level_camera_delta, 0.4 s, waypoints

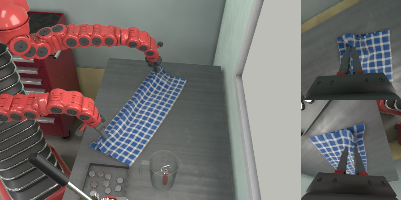R -202 1117 874, 21 96 18, -67 0 74, 17. L 47 1118 1347, 17 93 34, 89 0 -46, 8. Camera 1184, 1 71 70, 100 -1 0

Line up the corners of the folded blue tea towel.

R483489508500500500531 L484489507500500500540
